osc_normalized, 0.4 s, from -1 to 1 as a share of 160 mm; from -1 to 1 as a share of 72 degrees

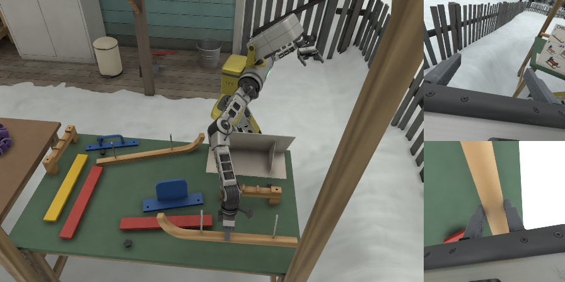R 182 -817 87, 8 -28 -96, 28 -91 29, 34. L 317 404 265, 59 -78 -19, -80 -60 -3, 110. Base. Camera 354 -1517 1318, -24 68 -69, 93 36 2

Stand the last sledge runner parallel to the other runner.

[0.001, -0.002, 0.048, 0.000, 0.000, 0.000, 1.00, 0.000, 0.000, 0.000, 0.000, 0.000, 0.000, -1.00, 0.000, 0.000, 0.000]
